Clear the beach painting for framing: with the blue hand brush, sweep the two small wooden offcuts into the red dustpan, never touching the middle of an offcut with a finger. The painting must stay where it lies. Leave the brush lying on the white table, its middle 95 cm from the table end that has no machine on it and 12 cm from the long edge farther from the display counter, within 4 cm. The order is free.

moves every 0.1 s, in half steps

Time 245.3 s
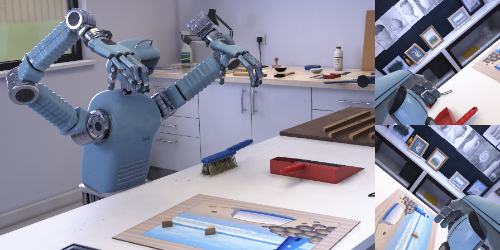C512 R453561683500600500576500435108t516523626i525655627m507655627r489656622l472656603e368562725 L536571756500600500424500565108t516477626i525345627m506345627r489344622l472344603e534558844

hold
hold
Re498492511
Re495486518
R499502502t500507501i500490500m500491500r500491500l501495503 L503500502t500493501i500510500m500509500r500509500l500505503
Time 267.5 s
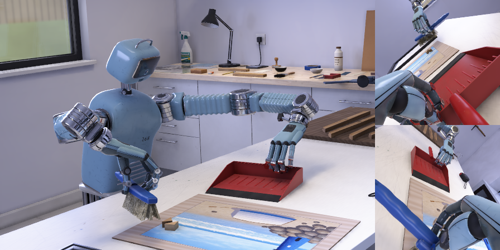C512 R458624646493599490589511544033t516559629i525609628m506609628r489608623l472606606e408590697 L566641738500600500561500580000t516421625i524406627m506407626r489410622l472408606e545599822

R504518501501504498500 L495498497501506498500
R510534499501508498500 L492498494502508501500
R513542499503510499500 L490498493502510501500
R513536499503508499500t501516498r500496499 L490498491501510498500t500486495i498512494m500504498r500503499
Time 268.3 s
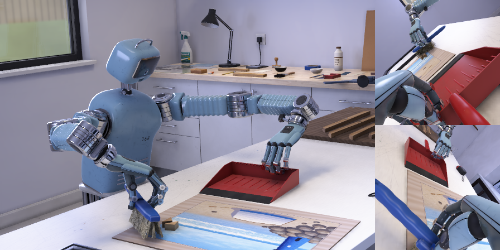C512 R461634646493600494592509538033t516560629i525609628m506609628r489608623l472606606e403596696 L563641734500600500567500574000t516421625i523406626m506407626r489410622l472408606e541600813

L490500491
hold
L498498499
hold
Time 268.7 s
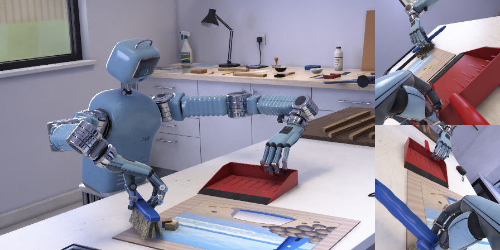C512 R461634646493600494592509538033t516560629i525609628m506609628r489608623l472606606e403596696 L561641733500600500567501574000t516421625i523406626m506407626r489410622l472408606e541600812

hold
R509498504
R523498506 L500498500503502499500
R540496508497498501500 L501500498
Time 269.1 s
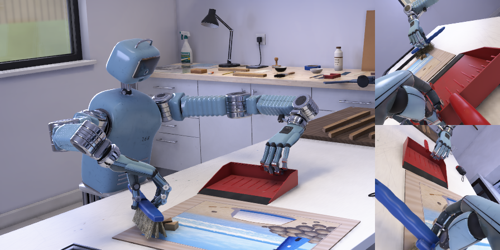C512 R464634646493600493592509538033t516560629i525609628m506609628r489608623l472606606e404596696 L562641732500600500568500573000t516421625i523406626m506407626r489410622l472408606e540600810

R552496513497496501500 L501500496
R558496522500492500500
R559498527500486500500
R551498532498480499500
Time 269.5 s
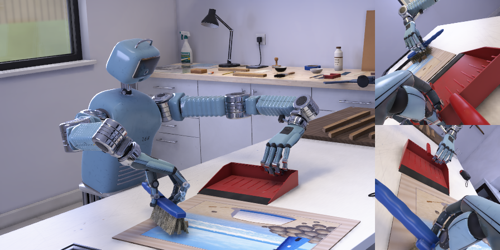C512 R475634650493599493589509544033t516560629i525609628m506609628r489608623l472606606e412597696 L562641732500600500568500573000t516421625i523406626m506407626r489410622l472408606e539600808

R543496536498478499500
R533496537500476500500
R529496536500474500500 L499498502
R526498537500474500500
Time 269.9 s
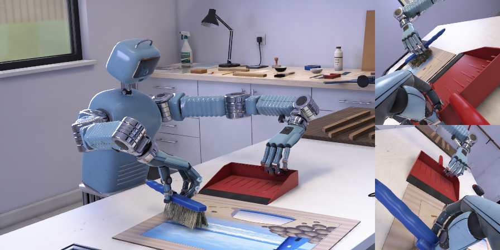C512 R484634658495599491579509561033t516560629i525609628m506609628r489608623l472606606e422597697 L562641732500600500568500573000t516421625i523406626m506407626r489410622l472408606e539600808

R526496537500476500500
R526498537500476500500
R526498537500474500500
R528498541500474500500
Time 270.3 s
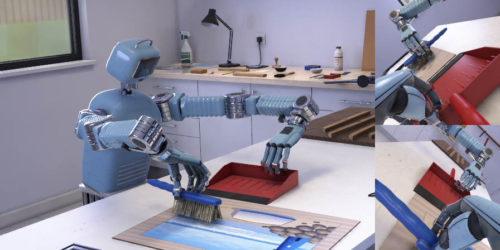C512 R490635666497600491565509575033t516560629i525609628m506609628r489608623l472606606e431597699 L562641732500600500568500573000t516421625i523406626m506407626r489410622l472408606e539600808

R531496543500476500500 L499498502
R535496552498478499500e509496501
R536498561500482500500e488498497 Lt501486495m500504499r500504498
R536498565500488500500
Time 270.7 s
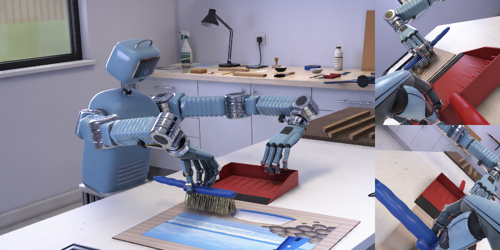C512 R497634676498599490554510584033t516560629i525609628m506609628r489608623l472606606e434596700 L562641732500600500568500573000t516421625i523406626m506407626r489410621l472408606e539600808

R539496567
R538496569501498498500
R538498569
R538496569
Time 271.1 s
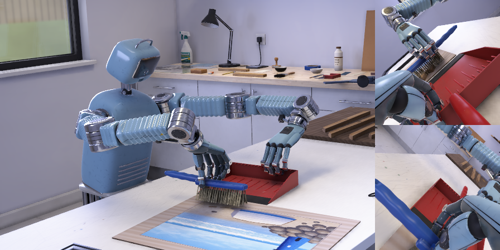C512 R507635692498599489551510585033t516560629i525609628m506609628r489608623l472606606e430598699 L562641732500600500568500573000t516421625i523406626m506407626r488410621l472408606e539600808

R536496568e496500499 L499498502501500498500
R536496568e502496501
R537494566e508498503
R536494565e512500503 L500500500
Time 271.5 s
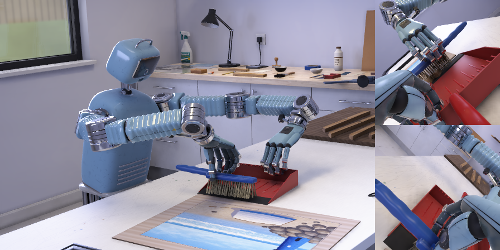C512 R515634707498599490552510585033t516560629i525609628m506609628r489608623l472606606e431597699 L562641732500600500568500573000t516421625i523406626m506407626r488410621l472408606e539600808

R534494561e517500504
R532494560e518498505
R530498556e518498505
R525498546
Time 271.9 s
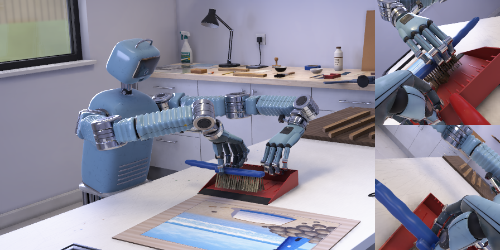C512 R522634719498599490552510585033t516560629i525609628m506609628r489608623l472606606e435597700 L562641732500600500568500573000t516421625i523406626m506407626r488410621l472408606e539600808

R518498534
R507492514
R497488498
R483478479
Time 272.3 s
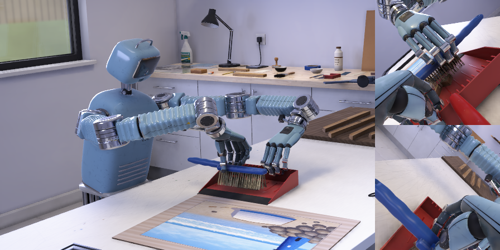C512 R523632721498599490552509585033t516560629i525609628m506609628r489608623l472606606e437597701 L562641732500600500568500573000t516421625i523406626m506407626r488410621l472408606e539600808

R469468464
R441464458500496500500
R417468459500490500500e442484485
R404472460500488500500t499515497i499485496e432484486
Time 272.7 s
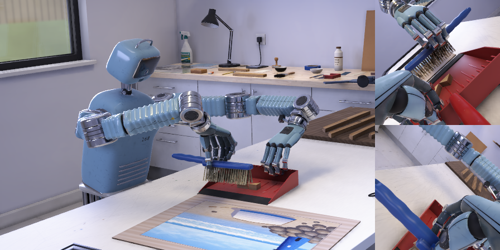C512 R509626712499600490548509587033t516560629i525609628m506609628r489608623l472606606e428594699 L562641732500600500568500573000t516421625i523406626m506407626r488410621l472408606e539600808

R402472463500488500500e430488489
R410476468500488500500e440492493
R425482476500490500500e452490496
R448486484499492502500
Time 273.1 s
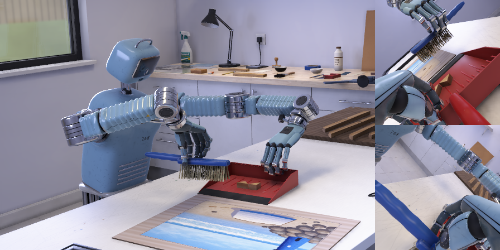C512 R492621706501599490541509591034t515559628i525609628m506609628r489609623l472606606e414592697 L562641732500600500568500573000t516421625i523406626m506407626r488410621l472408606e539600808

R468492490
R486496495501498503500
hold
hold
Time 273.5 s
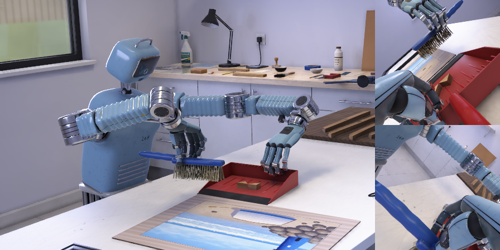C512 R489621705500600490540509591034t515559628i525609628m506609628r489609623l472606606e412592697 L562641732500600500568500573000t516421625i523406626m506407626r488410621l472408606e539600808

hold
R493500500500496500500 L506498509
R485500497501492498500 L513498521501498498500
R473502497501486498500 L523500537501496498500
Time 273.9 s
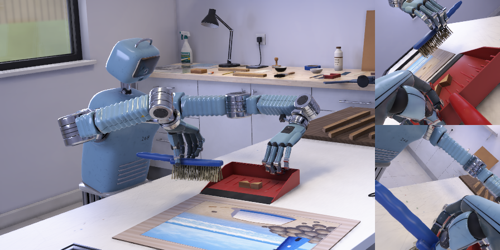C512 R487621704500600491537509592034t515559628i525609628m506609628r489609623l472606606e412592697 L563641734500600500568500573000t516421625i523406626m506407626r488411621l472408606e540600809

R461504493500478500500 L532500553501494498500
R449506490503472499500t501516498 L537498563501490498500
R441508487504466501500 L535498567502484501500
R436508488503464499500 L526498561502474501500
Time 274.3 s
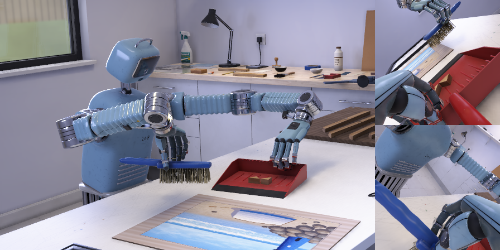C512 R476623702503600493514506599034t515559628i525609628m506609628r489609623l472606606e411594696 L571641748500600500560500580000t516421625i523406626m506407626r488410621l472408606e546600825

R436508488502464501500e491502499 L515498549501468498500
R438508487502466501500e489480502 L504498537501468498500
R446508488503468502500e490446508 L498498528500468500500
R447506489503468502500 L497498527500466500500
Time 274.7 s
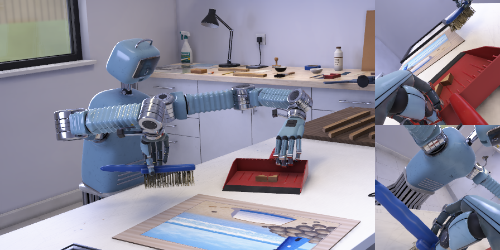C512 R463625699504600497489504599034t515559628i525609628m506609628r489609623l472606606e408589697 L572641755500600500538500592000t516421624i523406626m506407626r488410621l472408606e548599847

R446508490501470503500e496440517 L494500527500464500500
R456516490501476503500e499444516 L493500524500464500500e487472569
R468526493500484500500e494474508 L492498523502462501500
R482532498500490500500e498502499 L490494522501462498500
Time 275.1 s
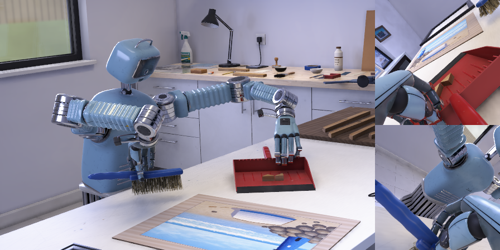C512 R455629698504600498474503597034t515559628i525609628m506609628r489609623l472606606e407579700 L571641760500600500515500599000t516421624i523406626m506407626r488410621l472408606e545593862

R492534497e499510497 L490502522503462499500
R500526500 L489498519502462501500
R499520502 L488498518500462500500m500505497r500504497
R499512502 L484500516502464501500
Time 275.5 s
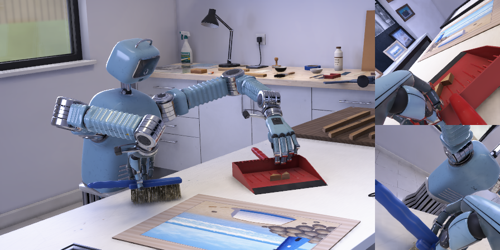C512 R454636697503600499472502596034t515559628i525609628m506609628r489609623l472606606e407582699 L568641765501600500483500599000t516421624i523406626m506407626r488409621l472408606e541587872

L484498513502464501500
L483498510502462501500
L484498509502462501500
R500498500 L486500507503462499500
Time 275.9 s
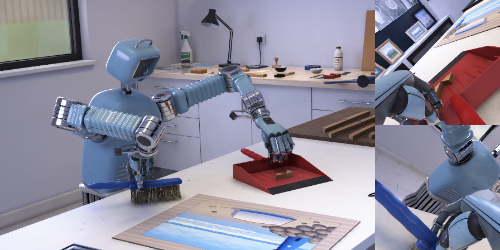C512 R454636697503600498472502596034t515559628i525609628m506609628r489609623l472606606e407582699 L565641767500600500460500592000t516421624i523406626m506407626r488409621l472408606e539584875

L485500504503460499500
Rt502516498 L484498502502460501500
L486498500502462501500
L485498497502462501500
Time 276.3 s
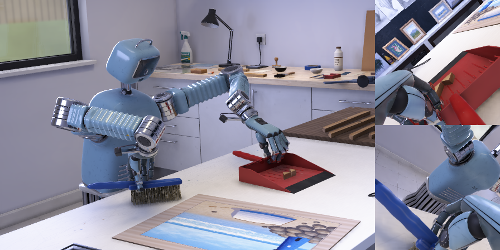C512 R454636697503600498472502596034t516559628i525609628m506609628r489608623l472606606e407582699 L562641767500600500433500574000t516421624i523406626m506406626r488409621l472408606e540584872

L484498494502462501500
L486500493502462501500
L487502494502462501500e515494442
L488500492502462501500e513494434
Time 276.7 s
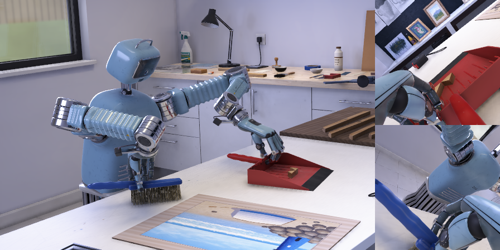C512 R454637697503600498472502596034t517559628i525609628m506609628r489608623l472606606e407582699 L559641766501600500415501552000t516421624i523406626m506407625r488409621l472408606e543584861

L489500488502462501500e512496429
L490500486502462501500e508496423
L491502484503462502500e505496421
L494500484503462502500e501498423
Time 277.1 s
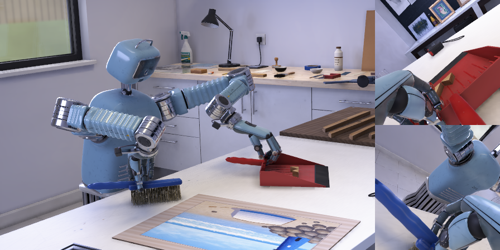C512 R454637697503600498472502596034t517559628i525609628m506609628r489608623l472606606e407582699 L557641763501600500404501529000t516421624i523406626m506407625r488409621l472408606e545583846

L494500484502462501500e497498426
L497500483502462501500
L499500480502462501500
L501500481502462501500e485496432
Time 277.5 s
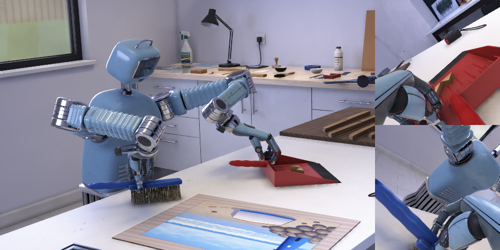C512 R454636697503600498472502596034t517559628i525609628m506609628r489608623l472606606e407582699 L557641758500600500400500497000t516421624i523406626m506406625r488409621l472408606e544583829

R499498502 L502500482502462501500e478478437
L505498482500464500500e472472438
L509500480500464500500e468472437
L511500481502462501500e465474440
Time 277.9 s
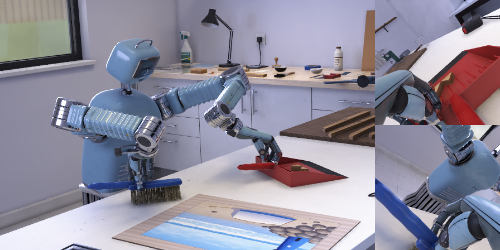C512 R454637697503600498472502596034t517559628i525609628m506609628r489608623l472606606e407582699 L558641754501600501405501470000t516421624i523406626m506406625r488409621l472408606e538579815

L512496482500462500500e465480440
L515498481500462500500e463486441
L518498481499462502500e460492442
L518498483499462502500e459498443
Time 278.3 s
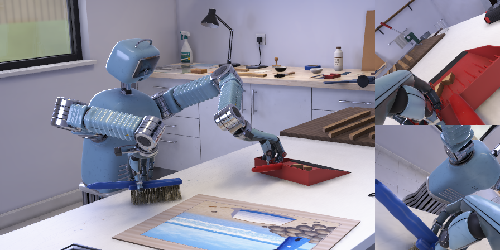C512 R454636697503600498472502596034t517559628i525609628m506609628r489608623l472606606e407582699 L561641750500600501415501447000t516421624i523406626m506406625r488409621l472408606e529576802

L521498483500464500500e457512442
L521498483498468499500e468528452
L518498488498472499500e475536459
L513500495500478500500
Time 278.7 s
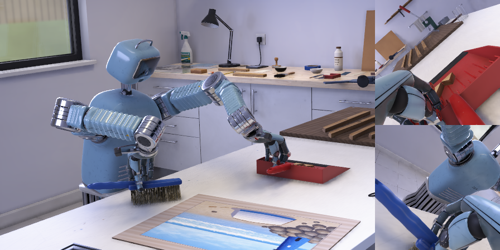C512 R454637697503600498472502596034t517559628i525609628m506609628r489608623l472606606e407582699 L566641747500600501433501426000t516421624i523406626m506406625r488409621l472408606e521581790

L508500496500486500500
L504498498497492501500
Rt500516498i498485496m501491496
hold
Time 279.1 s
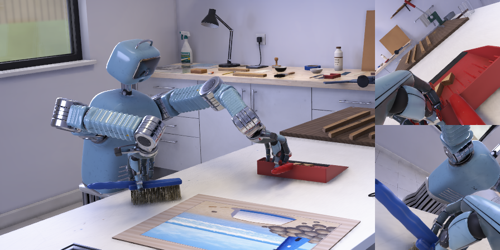C512 R454636697503600498472502596034t516559628i525609628m507609628r489608623l472606606e407582699 L567641746500600501437501423000t516421624i523406626m506406625r488409621l472408606e519585787

hold
Rm500492497
R499500502t500507500i499493499m500496499r500498500 L500498500497502501500
Rt500499500i500501500m499500500r500501500 L500498500497504501500
Rt500498500i500502500m500502500r500503500l500503500 L502500501499508502500
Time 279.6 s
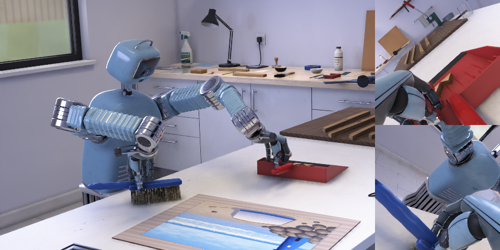C512 R454637697503600498472502596035t516558628i525609628m507609628r489609623l472606606e407582699 L567641746501600500436501424000t516421624i523406626m506406625r488409620l472408606e520584787

R500498500t500496500i500504500m500504500r500505500l500505500 L500500500498510503500
Rt500488500i500519499m500516500r500517500l500518501 L500500500498510503500
Rt500478499i500528499m500526499r500524499l500529500 L500500500499506502500
Rt500482499i500521499m500519500l500525499
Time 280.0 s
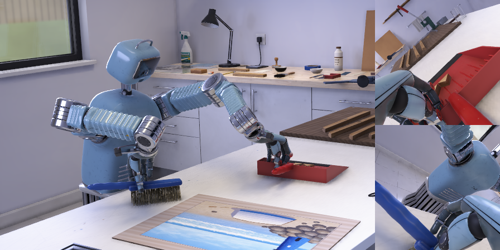C512 R454637697503600498472502596054t516550628i525621628m507619628r489620623l472618607e407582699 L567641746500600500431500428000t516421624i523405626m506407625r488411620l472408606e521582789

Rt500493499i500508499m500511499r500511499 L500500500497502501500
Rt500504500
Rt500507500
hold
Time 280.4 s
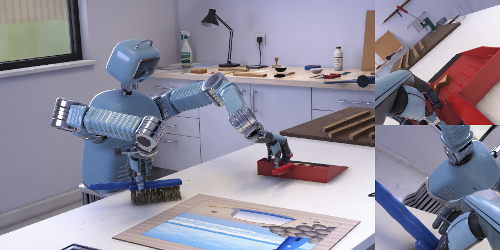C512 R454637697503600498472502596078t516541627i525635627m507635627r489635622l472638606e407582699 L567641746500600500430500429000t516421624i523405626m506407625r488411620l472408606e522582790

R499498502
R499490502 L500498500499502502500
R500480500 L500498500499506502500
R500466500e504482505 L502498501499508502500
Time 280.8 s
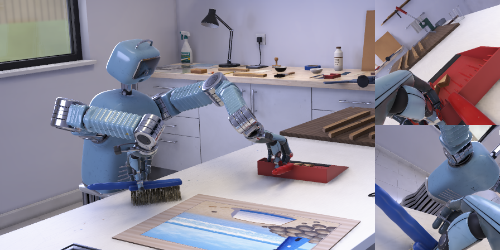C512 R454635697503600498472502596075t517544628i525635627m507635627r489635622l472638606e407582699 L567641746500600500429500430000t516421624i523405626m506407625r488411620l472408606e522581790

R501452503e504464512 L502498501497508501500
R501436503498504499500e501448520 L502498501497506501500
R501426503494508498500e500438524 L502498501499506502500
R501418503489516498500e489440527
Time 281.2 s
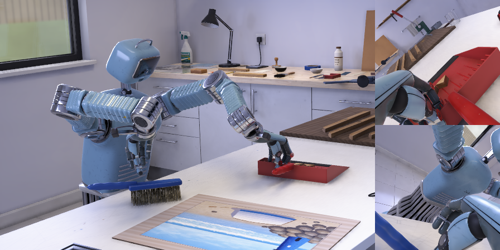C512 R454622697504600496475504597075t517544628i525635627m507635627r489635622l472638606e407571703 L567641746500600500426500433000t516421625i523405626m506407625r488412619l472408606e523580792

R499412504487522498500e479448527 L500498500497502501500
R498422503487520498500e479458524
R498438503488516499500e485466522
R501458503493512500500e492476516 Li499514494m500505498r500501500
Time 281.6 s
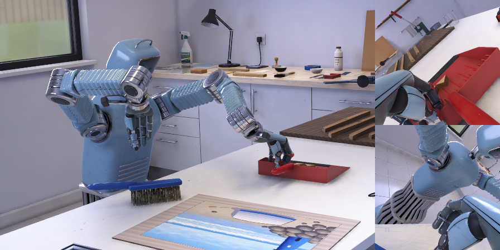C512 R454605697504599486490514598075t516544628i525635627m507635627r489635622l472638606e403562708 L568641746500600500425500434000t516421625i523405626m506407625r488412619l472408606e523580792

R502474501496506499500e498484511
R500486500497502501500
R499496502 Li497513495
hold
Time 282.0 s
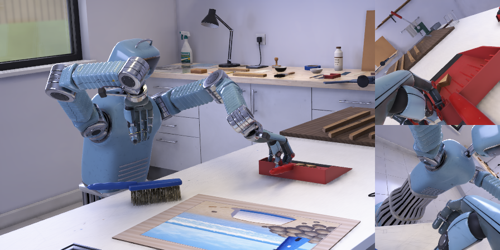C512 R454602697504599484493516598075t516544628i525635627m507635627r489635622l472638606e403560710 L567641746500600500425500434000t517421625i525405626m507407625r488411620l472408606e523580792

hold
L500500500500500500500t499491498i498510496m499504498r500501500
Lt500496500i499503499m500502500
Lt500501500i500499500m500499500r500499500l500499500
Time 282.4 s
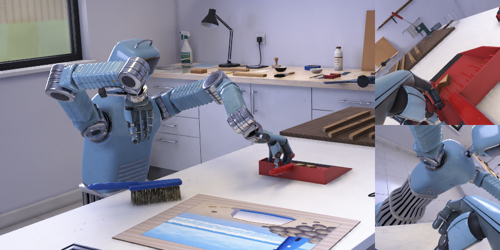C512 R454602697504599484493516598075t516544628i525635627m507635627r489635622l472638606e403560710 L567641746500600501425501434000t517421626i525405626m507407626r488411620l472408606e522580791

Lt500503500i500496500m501496500r500497500l500496500
Lt500505500i501495500m500494500r500495500l500494500
Lt500522502i500476500m500475501r500474502l500473500
Lt500529502i500476501m500478502r500475503l499478501
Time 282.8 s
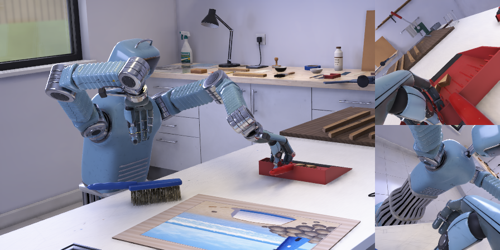C512 R454602697504599484493516598075t516544628i525635627m507635627r489635622l472638606e403560710 L567641746500600500425500434027t517434627i526390627m507392627r488396622l472391607e523580792

Lt500521502l500484500
Lt500506500m500491500r501488500l501489499
Lt500496500l501491499
Lr500494500
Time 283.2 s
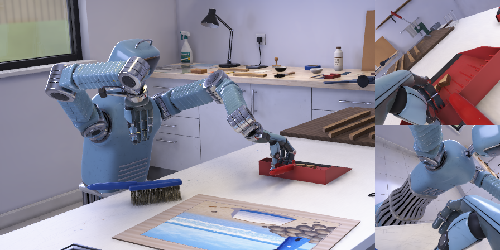C512 R454602697504599484493516598075t516544628i525635627m507635627r489635622l472638606e403560710 L567641746500600500425500434051t517446628i525378627m507378627r489379622l473375606e523580792

hold
Lr500499500
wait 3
L500498500
L500490500
L499480502
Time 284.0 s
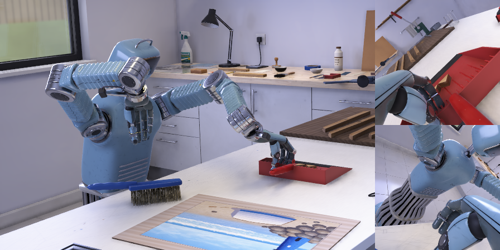C512 R454602697504599484493516598075t516544628i525635627m507635627r489635622l472638606e403560710 L568641746500600500425500434050t517444628i525378627m507378627r489377623l473374606e523580792

L501464503
L499450502
L497436505
L492426509e487456513
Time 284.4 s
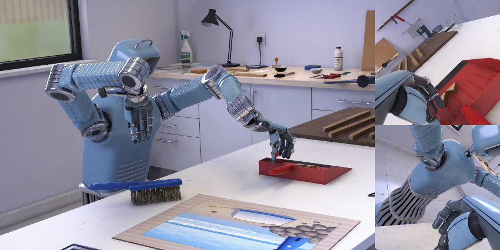C512 R454602697504599484493516598075t516544628i525635627m507635627r489635622l472638606e403560710 L567630746500600500425500434050t517444628i525378627m507378627r489377623l473374606e522575793

L484418513e477442513
L479414517e475440519
L480424518e480450518
L486436514e478458514
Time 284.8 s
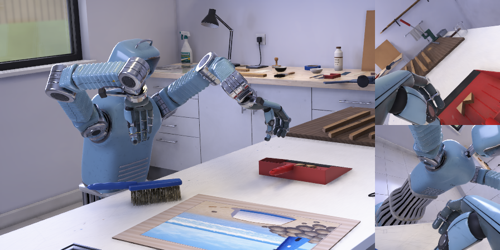C512 R454602697504599484493516598075t516544628i525635627m507635627r489635622l472638606e403560710 L564615749500600500425500434050t517444628i525378627m507378627r489377623l473374606e517563797

L488456511e482472505
L492474504
L498488503
hold
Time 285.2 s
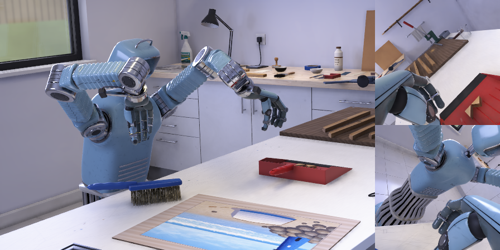C512 R454602697504599484493516598075t516544628i525635627m507635627r489635622l472638606e403560710 L562607750500600500425500434050t517444628i525378627m507378627r489377623l473374606e515559798

hold
hold
hold
L500500500
